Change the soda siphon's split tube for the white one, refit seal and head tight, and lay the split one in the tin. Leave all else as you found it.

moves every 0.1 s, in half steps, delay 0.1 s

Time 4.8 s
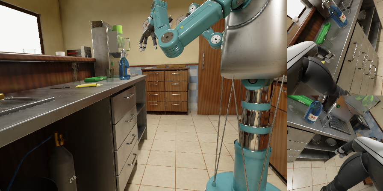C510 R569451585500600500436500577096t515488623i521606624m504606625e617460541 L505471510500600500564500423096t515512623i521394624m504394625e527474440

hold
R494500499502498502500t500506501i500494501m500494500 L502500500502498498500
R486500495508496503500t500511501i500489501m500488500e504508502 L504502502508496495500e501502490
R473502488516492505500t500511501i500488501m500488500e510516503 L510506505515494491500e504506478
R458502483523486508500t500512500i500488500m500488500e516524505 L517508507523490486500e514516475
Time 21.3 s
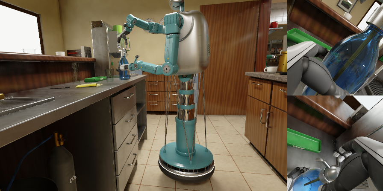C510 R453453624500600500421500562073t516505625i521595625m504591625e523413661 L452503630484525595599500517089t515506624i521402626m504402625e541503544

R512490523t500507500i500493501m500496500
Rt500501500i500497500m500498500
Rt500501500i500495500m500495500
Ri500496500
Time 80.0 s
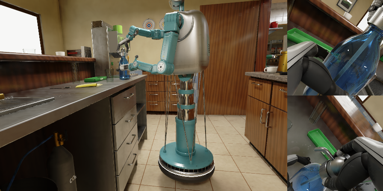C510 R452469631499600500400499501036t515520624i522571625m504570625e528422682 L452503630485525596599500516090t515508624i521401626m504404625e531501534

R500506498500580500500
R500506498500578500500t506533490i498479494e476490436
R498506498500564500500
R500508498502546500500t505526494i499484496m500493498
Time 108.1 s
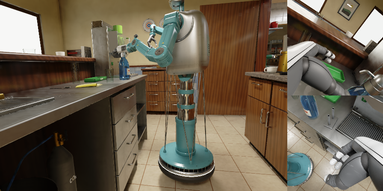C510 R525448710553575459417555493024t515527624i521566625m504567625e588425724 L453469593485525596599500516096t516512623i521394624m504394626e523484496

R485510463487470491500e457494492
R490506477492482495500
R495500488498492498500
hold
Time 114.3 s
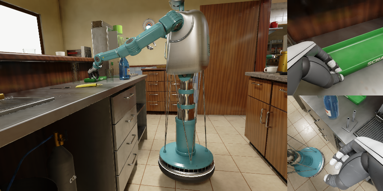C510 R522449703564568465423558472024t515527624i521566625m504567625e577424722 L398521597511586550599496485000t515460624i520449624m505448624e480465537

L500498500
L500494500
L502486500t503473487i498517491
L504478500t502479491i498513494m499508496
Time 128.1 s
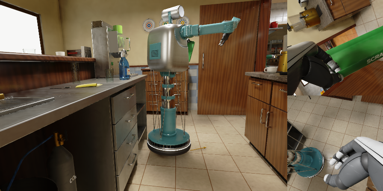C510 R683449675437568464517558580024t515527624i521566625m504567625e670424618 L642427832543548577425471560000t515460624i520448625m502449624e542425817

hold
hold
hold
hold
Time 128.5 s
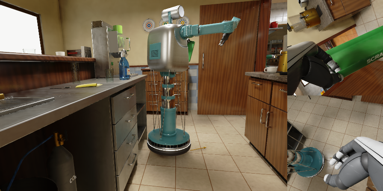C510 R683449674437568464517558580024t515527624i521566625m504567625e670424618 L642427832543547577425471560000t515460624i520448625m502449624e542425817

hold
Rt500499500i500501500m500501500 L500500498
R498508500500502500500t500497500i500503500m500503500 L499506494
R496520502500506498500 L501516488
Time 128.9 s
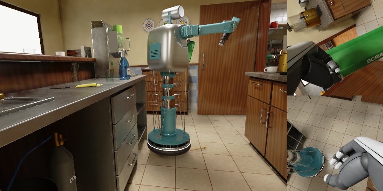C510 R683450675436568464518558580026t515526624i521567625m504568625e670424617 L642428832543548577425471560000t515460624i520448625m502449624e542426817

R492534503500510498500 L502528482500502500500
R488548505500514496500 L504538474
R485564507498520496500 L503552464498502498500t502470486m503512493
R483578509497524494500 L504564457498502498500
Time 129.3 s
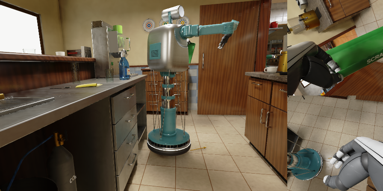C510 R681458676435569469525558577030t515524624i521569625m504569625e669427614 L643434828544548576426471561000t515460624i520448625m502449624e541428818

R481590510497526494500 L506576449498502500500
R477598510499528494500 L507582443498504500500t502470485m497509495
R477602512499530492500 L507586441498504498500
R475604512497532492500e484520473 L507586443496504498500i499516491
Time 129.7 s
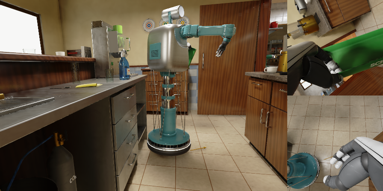C510 R677478679433572481542558570030t515524624i521569625m504570625e666433608 L644451817546549574427473563000t513461624i520450624m506448624e540435817

R475604512497532492500 L507588443496504500500t505469485m501512493
R475602512499532492500 L507588441498504500500
R477604512499530492500 L507588441498504500500
R475604510499530492500 L507584441498504498500
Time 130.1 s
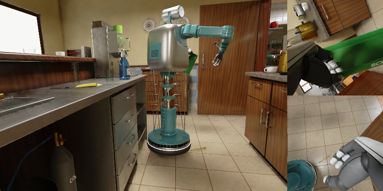C510 R671503682434575496562556555030t515524624i521569625m504570625e663440603 L646472803548550572429474565000t514461624i523450624m508447624e543447814

R475602512497532492500 L505586443498504498500
R475602512497532492500 L505586441e518548478
R475604512499530492500 L507588441498504500500
R475604512499530492500 L507586441498504500500
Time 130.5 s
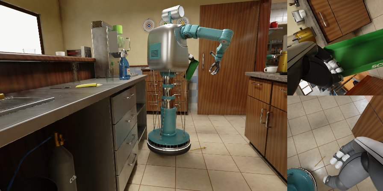C510 R666523685438578508574554540030t515524624i521569625m504570625e661445604 L647488792550550570430476567000t514461624i523450624m508447624e545455811

R475604512497532492500e496548526 L507588441496504500500t505469484i497515492
R475604512497532492500e492554529 L507586443
R475602514497532492500 L505586443498504500500
R473602512497532492500 L505586441498504498500
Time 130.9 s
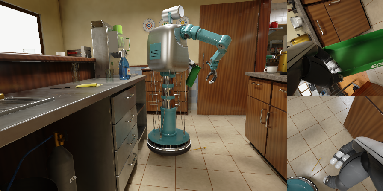C510 R661545688445581519583551522030t515524624i521569625m504570625e660456609 L649507779551552568432477569000t514460624i521450624m508447624e549467804

R475604512497532492500 L505586441498504498500t506470485
R475604512497530492500 L507586441498504500500
R475604514497530490500 L507586443498504500500
R475602514497532490500e450572544 L507586441498504498500
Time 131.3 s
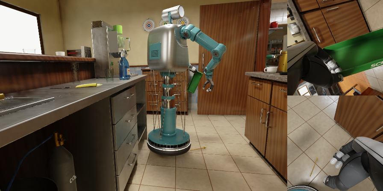C510 R656567691454584529588547502030t515524624i521569625m504570625e654471616 L651526767553553566433478571000t514460624i520449624m508447624e551479794

R477596512497530492500e450564546 L505586441498504498500
R481584510497526492500e448556547 L505586441496504500500t507469484i499516492m497514492
R483570508497522494500e451546540 L505586441
R485556507497518494500e459534536 L505586443498504498500
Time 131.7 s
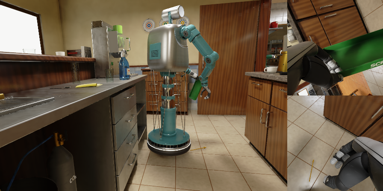C510 R651587694465587536589543483030t515524624i521569625m504570625e643485625 L652545755555554564435480573000t514460624i521449624m505447624e553488781

R490540505500512496500 L506580447498504498500
R494526503500508498500 L506570453i498518491m503511494
R498512500 L505556461498502500500
L503544468496502500500e516508456
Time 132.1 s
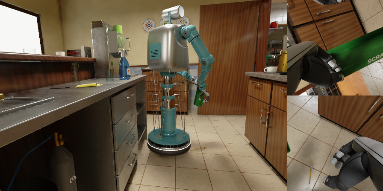C510 R650594695470588538588541476030t515524624i521569625m504570625e636491632 L654561744557554562436481575000t516460624i522448625m504449624e556495765

L502532478e513502469
L501522486t505470485m500513492e508502477
L499510494e503502490
L500502496
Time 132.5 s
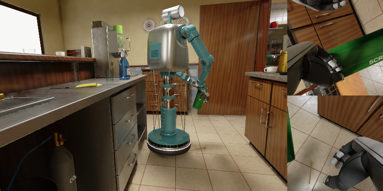C510 R650594695470588538588541475030t515524624i521569625m504570625e636491632 L654568740557555561437482575000t516460624i522448625m501449624e559496757

R500500500
Lt504470485i497520490m503510494
hold
R500504500 L500502500
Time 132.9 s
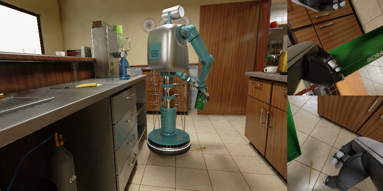C510 R650594695470588538588541475030t515524624i521569625m504570625e636491632 L654568739557555561437482575000t516460624i521447625m502449624e559496757

R500510500e488516497 L500510500e496512496
R500518500e483528491 L498518500e492524497
R500524500e483536489 L498522500e492532499
R500528500e485540493 L500528500t503470485m503511493e494536499
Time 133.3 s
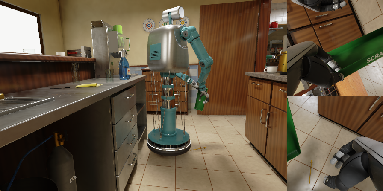C510 R649597695470588538588541476030t515524624i521569625m504570625e634494631 L654571739557555561437482575000t516460624i520447625m502449624e558498756

R500536498e487544493 L500536500e494542497
R500542500e486550495 L500542498e494546495
R498548500e484552499 L500546498t501470485i499519490m497510494e496548494
R498552500e482552504 L500552498e497548490
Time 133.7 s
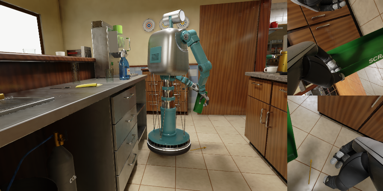C510 R649607695470588538588541475030t515524624i521569625m504570625e630506630 L654581739557555561437482575000t518460624i521448625m507449624e557509755

R500550500e486550503 L500548500e497548492
R500544500e492548499 L500542500e496546498
R500540498e494546497 L500538500e496546504
R500540498e494546497 L500540500m501512493e496546502
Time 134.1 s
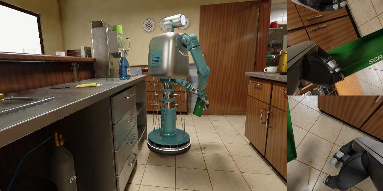C510 R649616695470588538588541476030t515524624i521569625m504570625e628514630 L654589739557555561437482575000t517460624i521448625m504448624e557517754

R500540500e494546499 L500542500e496546502
R500542500e494546501 L500542498e496546500
R500542500498500500500e496546498 L500540498e496546502
R500542500e496546498 L500540498e496548502
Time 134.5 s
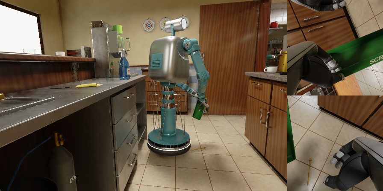C510 R649625695470588538588541475030t515524624i521569625m504570625e627524630 L654598739557555561437482575000t517460624i521448625m508448624e557527754

R498544500e494548499 L498544500e496548502
R500542500e494546497 L498542500e496548502
R498544500e494546499 L500542500e496546502
R498544500e494546499 L500542500e498546502
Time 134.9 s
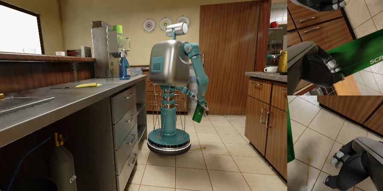C510 R649635695470588537588541475030t515524624i521569625m504570625e626537629 L654609739557555561437482575000t517460624i521448625m508448624e556539755

R500542500e496544498 L500542500e496546502
R502540500e496544496 L500540500e496546504
R500544498e494546499 L500542500e498546502
R498544500e494544499 L500542500e496546502
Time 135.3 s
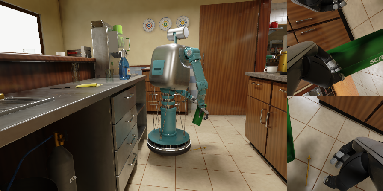C510 R649643695470588537588541475030t515524624i521569625m504570625e625544629 L654617739557555561437482575000t517460624i521448625m508448624e556547755

R500544500e494544501 L500544498e498546500
R500542500e494544501 L500542498e496546500
R500540500e496544498 L500540500498500500500e496546502
R500542500e494544501 L498542500e496546502
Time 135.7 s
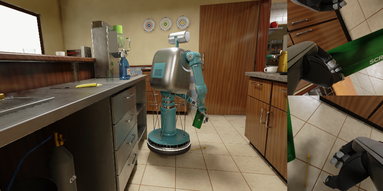C510 R649653695470588537588541475030t515524624i521569625m504570625e624554629 L654626739557555561437482575000t517460624i521448625m508448624e556557755

R500542498e494544501 L498542500e496546502
R498544500e494544501 L500542500e498546500
R500544500e494544503 L500542500i498518491e498546500
R500544500e492544503 L500542498e498544498
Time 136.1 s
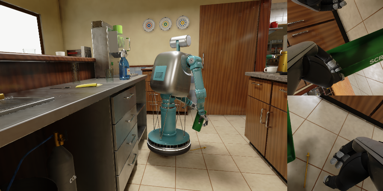C510 R649662695470588537588541475030t515524624i521569625m504570625e623563629 L653635739557556561437482575000t517460624i521448625m508448624e555567756

R500540500e494542501 L500538500e498544500
R500542500e494542503 L500540500e498544500
R500542500e492542503 L500542500e498544500
R500542500e490542505 L500542500e498544498
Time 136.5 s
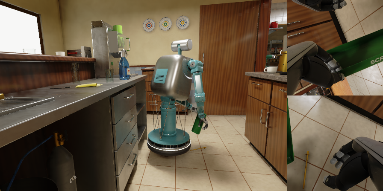C510 R649671695470588537588541475030t515524624i521569625m504570625e621572629 L653644739557556561437482575000t517460624i522448625m509448624e555576756

R502542500e490542505 L500540500e498542498
R500540502e492540505 L500540500i497517491m496513492e498542498
R500538500e492540503 L500538498e498542498
R500540500e488540505 L500538500e498542498
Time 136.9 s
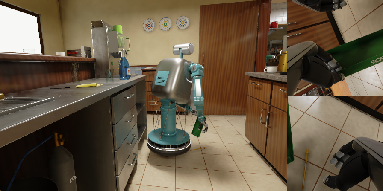C510 R649680695470588537588541475030t515524624i521569625m504570625e620581630 L653653739557555561437482575000t517460624i522448625m509448624e555585756

R500542500e487540509 L500540500e498542496
R502540502e487538509 L500538500e498540496
R502536500e486536505 L500534500e496540496
R500528500e484534501 L502526500e494540501
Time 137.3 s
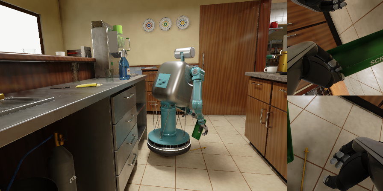C510 R649688695470588537588541475030t515524624i521569625m504570625e617589632 L653662739557555561437482575000t517460624i522448625m509448624e554594755

R500520502e482526504 L502520500502500498500e496530498
R502514502e483516509 L502512500e497516494
R502508500502500498500e485506511 L500506500e499504492
Re489502507 L500502500e499500494
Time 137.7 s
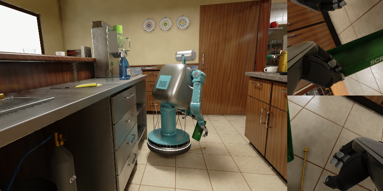C510 R650692695470588537588541475030t515524624i521569625m504570625e614595633 L654665739557554561437482575000t517460624i522448625m509448624e553600755

Le500500496
hold
Lt502470485m497514492
hold
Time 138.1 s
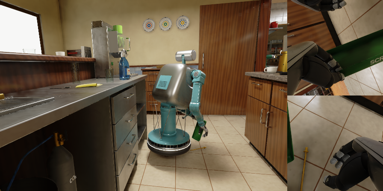C510 R650692695471588538588540476030t515524624i521569625m504570625e612595633 L654665740557554561437482575000t517460624i522448625m508448624e553600754

B501502497
Lm502510495 B503507489
Lm503507496 B506514478
B509521466
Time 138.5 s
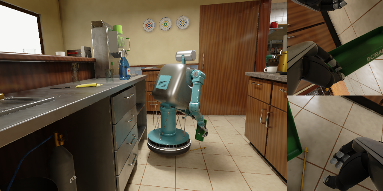C510 R649692695472588539587540473030t515524624i521569625m504570625e610595635 L655665739559554559439482577000t518460624i522447625m503449624e555600757

Lt501471485m501510494 B512527455
B514533445
B517537437
B519541432
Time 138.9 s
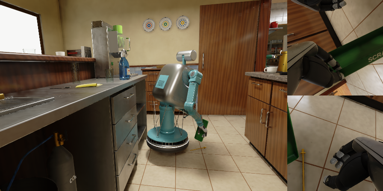C510 R648692695479588543582540459030t515524624i521569625m504570625e599595642 L661665738568554549453482586000t517459624i522447625m501449624e565600772

B520543428
B521544426
Lt500471486i498519491m503509495 B521544425
B521543427
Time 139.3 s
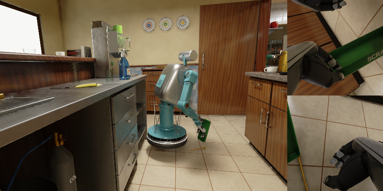C510 R646692696489588547570540441030t515524624i521569625m504570625e586595655 L668666734578554532474482595000t517459624i521447625m502449624e583600789

Li498520490m503510494 B520541430
B518538436
B515534443
Lt500472486 B513529452
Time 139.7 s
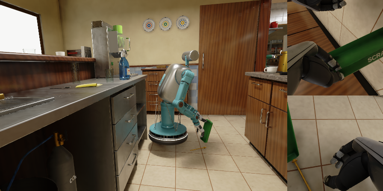C510 R645692697498588548558540429030t515524624i521569625m504570625e580595666 L674666730582554518491482598000t517459624i522447625m502448624e597600799

B510523462
B507516473
B503509485
Lt499472485m503511493
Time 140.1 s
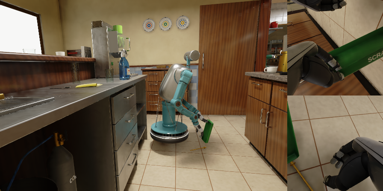C510 R644692697503588548550540424030t515524624i521569625m504570625e575595675 L676666728583555509502482598000t517459624i522447625m502448624e609600805

hold
hold
hold
hold
